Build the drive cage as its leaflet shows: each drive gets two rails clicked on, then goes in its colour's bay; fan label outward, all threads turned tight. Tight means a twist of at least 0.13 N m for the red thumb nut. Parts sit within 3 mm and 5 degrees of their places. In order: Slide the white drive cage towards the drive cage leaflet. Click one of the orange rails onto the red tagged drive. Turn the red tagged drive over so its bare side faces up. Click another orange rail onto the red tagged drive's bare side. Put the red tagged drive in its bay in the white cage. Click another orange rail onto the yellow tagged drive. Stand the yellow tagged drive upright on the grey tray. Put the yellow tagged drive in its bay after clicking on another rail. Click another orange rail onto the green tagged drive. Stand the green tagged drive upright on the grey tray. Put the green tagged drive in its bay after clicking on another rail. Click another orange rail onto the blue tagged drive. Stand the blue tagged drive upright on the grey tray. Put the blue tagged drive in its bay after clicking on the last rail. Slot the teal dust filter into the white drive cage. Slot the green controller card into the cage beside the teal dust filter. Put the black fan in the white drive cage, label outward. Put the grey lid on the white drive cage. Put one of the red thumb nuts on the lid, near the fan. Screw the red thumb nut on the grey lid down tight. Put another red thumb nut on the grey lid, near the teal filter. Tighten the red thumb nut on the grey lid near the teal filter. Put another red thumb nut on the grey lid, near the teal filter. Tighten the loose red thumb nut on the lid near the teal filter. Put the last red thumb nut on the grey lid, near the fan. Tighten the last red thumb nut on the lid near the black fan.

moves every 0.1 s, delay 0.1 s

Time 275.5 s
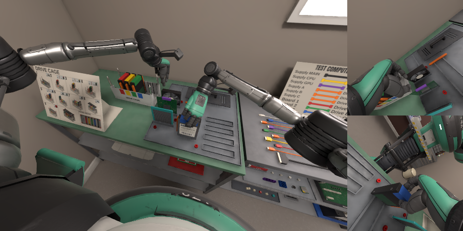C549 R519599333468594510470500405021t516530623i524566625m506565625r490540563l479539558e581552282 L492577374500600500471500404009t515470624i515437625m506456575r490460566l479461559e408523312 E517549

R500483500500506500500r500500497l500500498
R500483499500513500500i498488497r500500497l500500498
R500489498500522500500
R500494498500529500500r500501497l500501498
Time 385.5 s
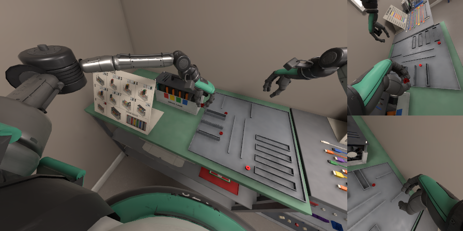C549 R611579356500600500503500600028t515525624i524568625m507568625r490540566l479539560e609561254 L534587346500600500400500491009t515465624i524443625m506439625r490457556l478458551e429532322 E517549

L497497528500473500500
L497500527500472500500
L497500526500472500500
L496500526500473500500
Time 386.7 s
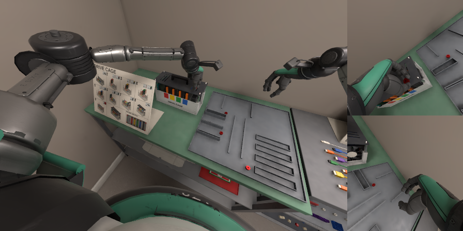C549 R611579356500600500503500600028t515525624i524568625m507568625r490540566l479539560e609561254 L531585375500600500455500410009t515465624i524443625m506439625r490457556l478458551e439526324 E517549

hold
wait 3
L499500499
hold
hold
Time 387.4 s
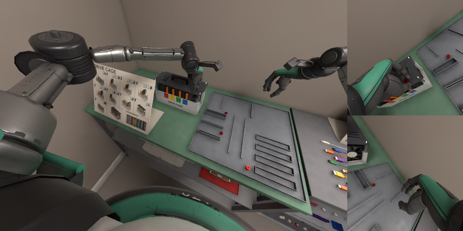C549 R611579356500600500503500600028t515525624i524568625m507568625r490540566l479539560e609561254 L530586375500600500455500411009t515465624i524443625m506439625r490457556l478458551e439526324 E517549

hold
L506501498
L512503496
L515504495
L516504495
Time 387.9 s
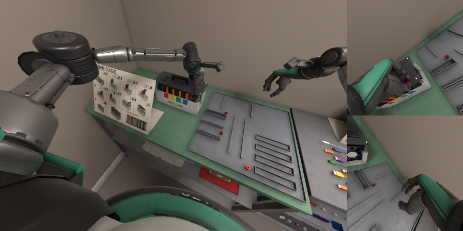C549 R611578356500600500503500600028t515525624i524568625m507568625r490540566l479539560e609561254 L533586374500600500455500411009t515465624i524443625m506439625r490457556l478458551e441526324 E517549

L512506497
L507507498
L502505499
hold
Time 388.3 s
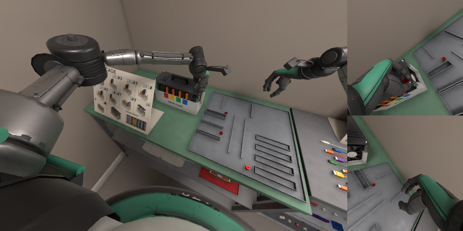C549 R611579356500600500503500600028t515525624i524568625m507568625r490540566l479539560e609561254 L538589373500600500455500411009t515465624i524443625m506439625r490457556l478458551e445528324 E517549

Lt499490497m500508497
hold
hold
L500501500
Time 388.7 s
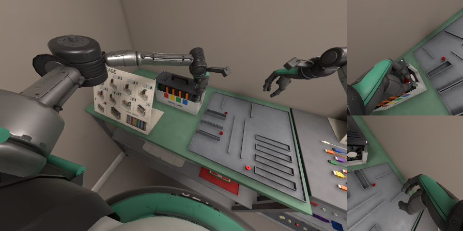C549 R611578356500600500503500600028t515525624i524568625m507568625r490540566l479539560e609561254 L538590373500600500455500411009t515465624i524443625m506439626r490457556l478458551e445528324 E517549

L500502500
L500503500
L500504499
L500505499
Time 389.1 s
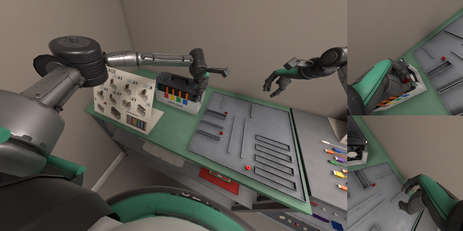C549 R611578356500600500503500600028t515525624i524568625m507568625r490540566l479539560e609561254 L538590373500600500455500411009t514465624i524444625m506439626r490457556l478458551e445529324 E517549

L500504500
L500504499
L500499499
hold
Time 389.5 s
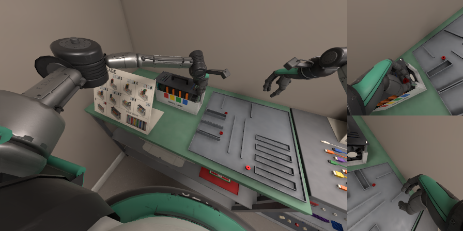C549 R611578356500600500503500600028t515525624i524568625m507568625r490540566l479539560e609561254 L538591373500600501455501411009t514465624i524444625m506440625r490457556l478458551e446529324 E517549

hold
hold
hold
hold
L500499500
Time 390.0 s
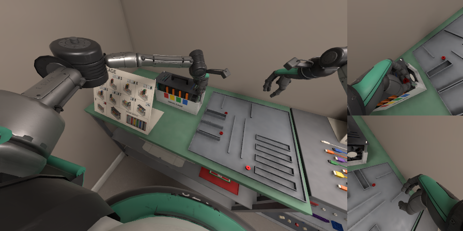C549 R611579356500600500503500600028t515525624i524568625m507568625r490540566l479539560e609561254 L538591373500600500455500411009t514465624i524444625m506439626r490457556l478458551e445529324 E517549

L500497500
Lt501492498i499502499
hold
Lt501490497i499503499m500508496
L500498499
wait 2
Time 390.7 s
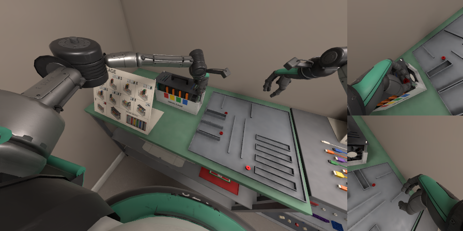C549 R611579356500600500503500600028t515525624i524568625m507568625r490540566l479539560e609561254 L538591373500600500455500411010t514466624i524443625m506439625r490457556l478459551e445529324 E517549

L500498500500518500500t501489496i499504498m500509496e493499500
L498500500500536501500t501488496
L498500501500541500500e488504499
L498500502500540499500i499503499
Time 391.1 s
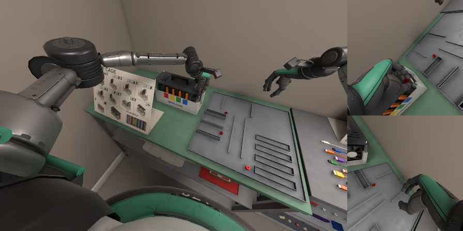C549 R611578356500600500503500600028t515525624i524568625m507568625r490540566l479539560e609561254 L538591373499600500428499431009t515466624i523444624m506440625r490457556l478459551e442529324 E517549

L499500502500540499500
L499500501500541500500
L499500501500543500500
L499501501500544500500t500489497m500508497
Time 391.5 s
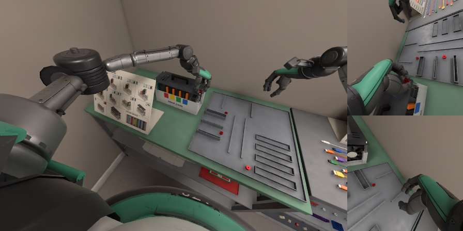C549 R611578356500600500503500600028t515525624i524568625m507568625r490540566l479539560e609561254 L538590373499600500401499485009t515466624i523443625m506440625r490457556l478459551e443535324 E517549

L500501500499534500500t500495499i500502500m500504499
L500502500499517500500t500501500i500499500m499500500
Lm500499500
L499501500500500500500t500501500i500498500m500498500
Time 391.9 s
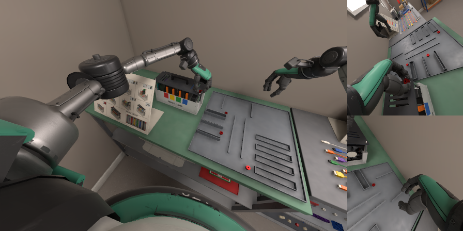C549 R611578356500600500503500600028t515525624i524568625m507568625r490540566l479539560e609561254 L537590373500600500403500524012t515467625i524443625m506439626r490457556l478459551e456538323 E517549

L499500499500499500500t500502500i500497500m500498500
L500500500t500503500i500496500m500497499
Lt500505499i500493500m500495499r500501502l500501503
Lt500504500i500494501r500502506
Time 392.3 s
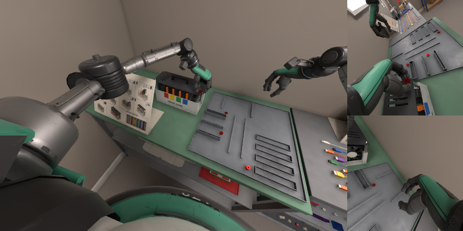C549 R611578356500600500503500600028t515525624i524568625m507568625r490540566l479539560e609561254 L538590373500600500403500523017t515470625i524439625m506436625r490457556l478459551e456538323 E517549

Lr500501504l501502506
L500499499500492500500i500498500r501503504
L500499499500480500500r500502504l500500503
L499500499500473500500l500500502
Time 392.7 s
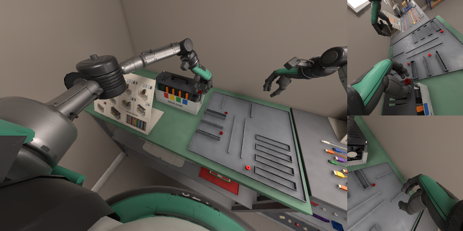C549 R611578356500600500503500600028t515525624i524568625m507568625r490540566l479539560e609561254 L538590373499600500401499515025t515473625i524434625m506433625r490460562l479461557e454538323 E517549

L500499499500471499500r500500502l500500502
L501498499500468499500r500499502e478487500
L501499499500464499500
L501499499500461500500
